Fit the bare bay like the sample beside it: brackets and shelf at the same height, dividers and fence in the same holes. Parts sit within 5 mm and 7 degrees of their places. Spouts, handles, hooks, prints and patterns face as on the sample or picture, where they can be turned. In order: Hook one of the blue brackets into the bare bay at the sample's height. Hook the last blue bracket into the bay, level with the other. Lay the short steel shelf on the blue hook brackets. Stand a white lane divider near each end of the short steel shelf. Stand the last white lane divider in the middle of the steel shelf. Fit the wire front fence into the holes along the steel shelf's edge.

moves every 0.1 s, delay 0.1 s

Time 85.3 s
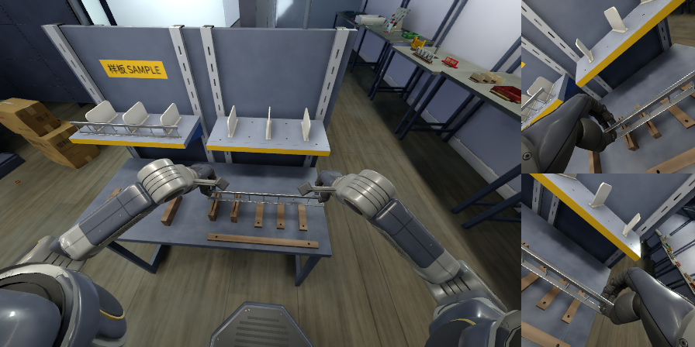C547 R547607337500600508507492599004t515537624i524556625m506556625r490543556l478542551e603600278 L459607343500600508494508401004t516464624i524445625m506445625r490458556l478459551e393591286

R503453525e497465536 L502454526e506467532
R502454526e496464532 L502454527e508467529
R502457529 L502457530e511469527
R503462534500500500500 L502462534e513471524
R504470540 L503470540e514476521
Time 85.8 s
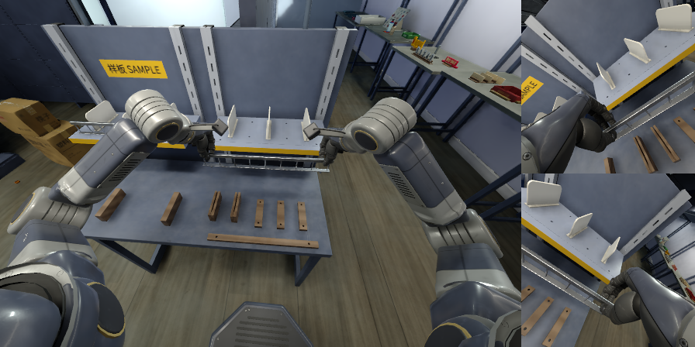C547 R548583353500600508507492599004t515537624i524556625m506556625r490543556l478542551e600580295 L461583359500600508494508401004t515464624i524445625m506445625r490458556l478459551e398573302

R504479546t500510497m500495498 L504479546e517479520
R504489547 L504489547
R504498545 L503498545
R503506534 L502506534
R502512519 L501513519501500500500
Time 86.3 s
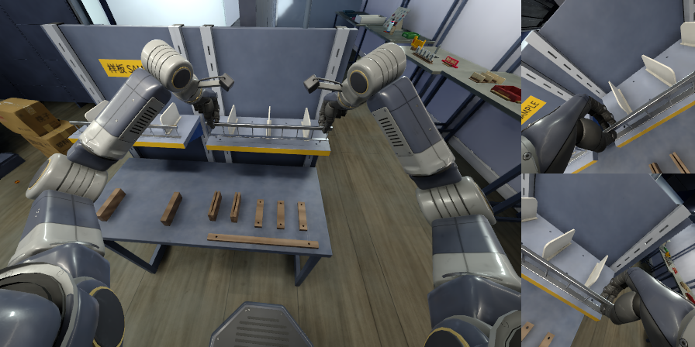C547 R550575377500600507507493599004t514537624i524556625m506556625r490543556l478542551e593572302 L462575383500600508494508401004t515464624i524445625m506445625r490458556l478459551e408566310

R501512507 L500513507
R501506500
hold
hold
hold
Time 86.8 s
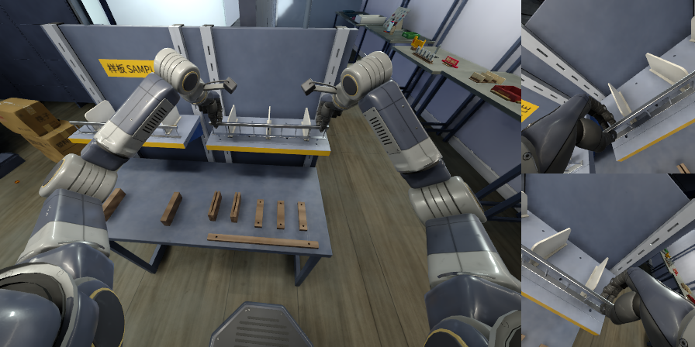C547 R550579381500600508507492599004t514537624i524556625m506556625r490543556l478542551e593574302 L463579387500600509494509401004t515464624i524445625m506445625r490458556l478459551e408568311

hold
hold
R501500498
hold
Lt500490497i498505498m500504498r500499499
L500499499
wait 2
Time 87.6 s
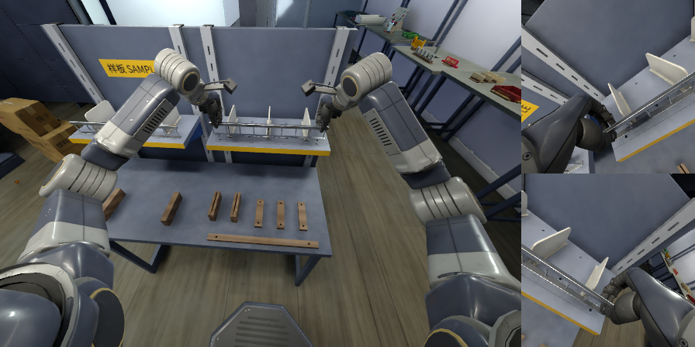C547 R550580381500600508507492599004t515537624i524556625m506556625r490543556l478542551e593574302 L463579387500600509494509401004t515464624i523445625m506445625r490457556l478459551e408568311

R501502499 L500502499
R501505499499501500500 L500505499499500500500
R501506499 L500506499
R501505499499500500500 L500506500
R501506499 L500506499
R501507498 L500507499e499502499
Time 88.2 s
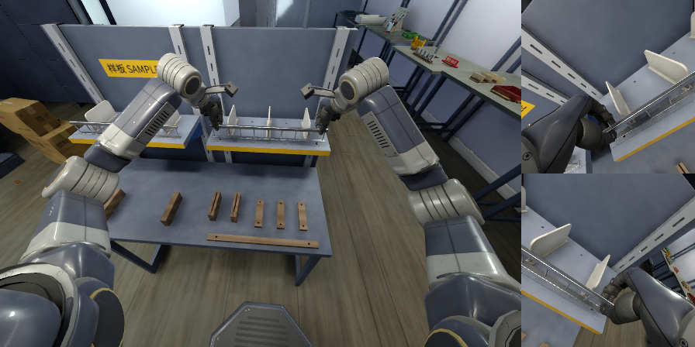C547 R550583381500600507508493599004t515537624i524556625m506556625r490543556l478542551e593576302 L463583388500600507494507400004t515464624i523445625m506445625r490457556l478459551e409570310

R500507498e502503497 L500508499e499502499
R500507499 L500507498
R500504499 L500504498
L499503499
R500502499
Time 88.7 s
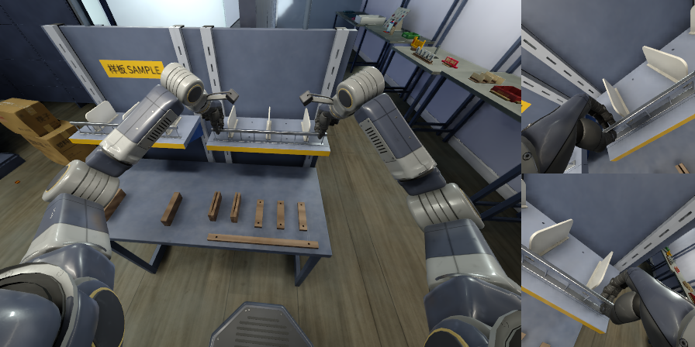C547 R550586381500600507508493599003t515537624i524556625m506556625r490543556l478542551e593578301 L463586388500600508494508401004t515464624i523445625m506445625r490457556l478459551e408571310

hold
hold
hold
hold
hold
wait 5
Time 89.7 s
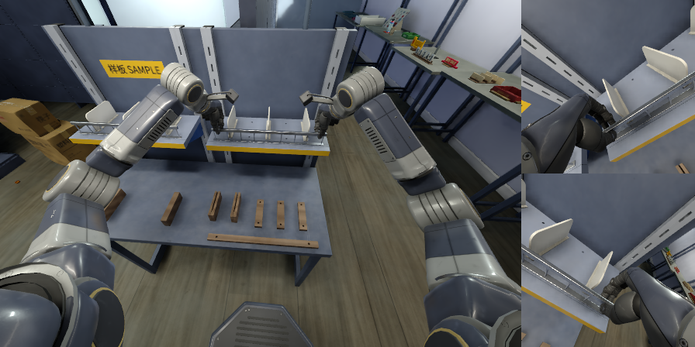C547 R550586381500600507508493599003t515537624i524556625m506556625r490543556l478542551e593578301 L463586388500600508494508401004t515464624i523446625m506445625r490457556l478459551e408571310

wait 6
Lt499490497i500504499
hold
hold
L500502499499501500500
hold
hold
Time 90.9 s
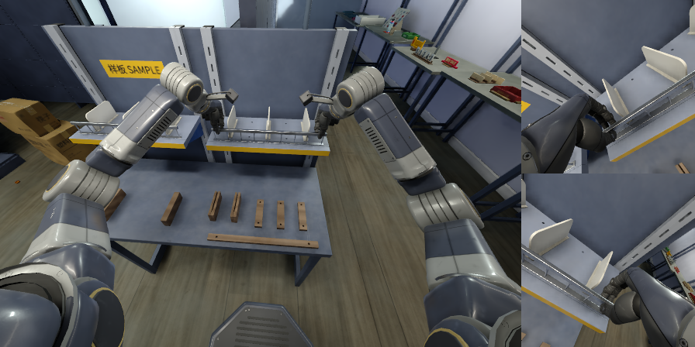C547 R550586381500600507508493599003t515537624i524556625m506556625r490543556l478542551e593578301 L463586388500600508493508401004t515464624i524445625m506445625r490457556l478459551e408571310

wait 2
Rt499505498i500498499m500497499 Lt500495498i499503499m500502499
R500501499t500501500i500499500m500499500 Lt500499500i500501500m500501500
Rt500499500i500501500m500501500 Lt500501500i500499500m500499500
Rt500497500i500503500m500503500 Lt500503500i500497500m500497500
Rt500497500i500504500m500504500 Lt500503500i500496500m500496500
R500497498t500493500i500507500m500507500r500499502l500499501 L500497498t500507500i500491500m500492500r500501502l500501501
R500487497t500487500i500513500m500514500r500498504l500499503 L500487497t500513500i500485500m500486500r500502504l500501503
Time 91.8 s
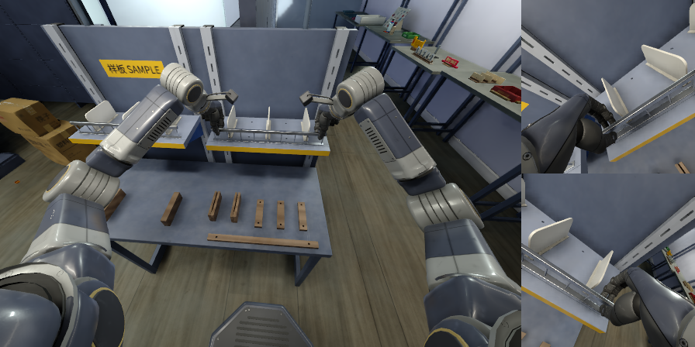C547 R550587381500600507508493599009t514534624i524559625m507559626r490543556l478542551e593578301 L463587388500600507493507401010t515467624i524442625m506442625r490457556l478459551e408571310

R500477495l500499503 L500477495t500510500r500502507l501502506
R501475485r500499506l501499505 L497474486
R504477474i500503500 L493476474l500500503
R506485461r500500504l500500503e515500490 L489485462r500500502l500500503e482498487
R507494452r500500502l500500502e518507485 L486494454r500500502l500500502e477504481
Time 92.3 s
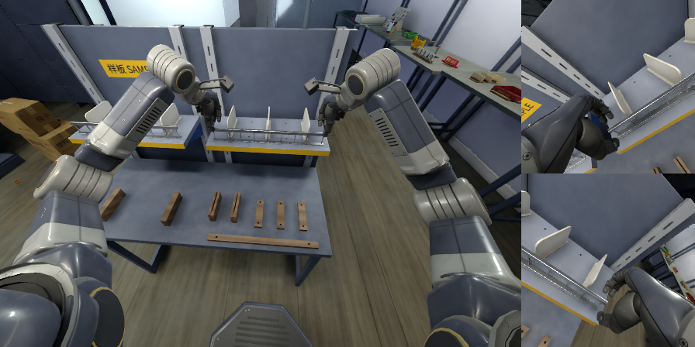C547 R551577375500600507508493599035t514522624i524572625m507573626r490541563l479540556e595574301 L461576382500600507493507401035t515478624i524428625m506428625r490459563l479461557e406567309

R508498450t501500500r500500502l500500502e519509482 L485498452r500500502e478508480
R508499453e523499480 L486498455r500500502l500500501e481508480
R506500463r500500502e523491481 L489499464
R504500475l501499501e518489485 L493500475
R502500487e511493491 L497500488
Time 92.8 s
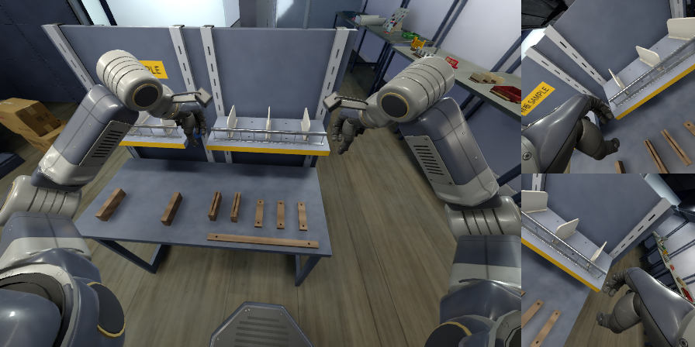C547 R555575350500600508508492599036t515521624i524572625m507573626r490541566l478540559e608573290 L454574358500600508493508401036t515479624i524427625m506428625r490460566l478461559e394571298

L499500497
hold
hold
L500499498
hold
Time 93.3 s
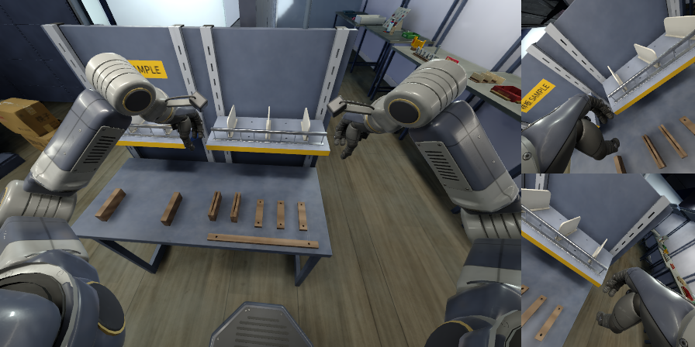C547 R555575348500600507508493599036t515521624i524572625m507573626r490541566l479539560e609572289 L453575356500600507493507401036t515479624i524427625m506428625r490460566l478461559e394571297

L500499498
R499499499 L500499498
hold
hold
hold
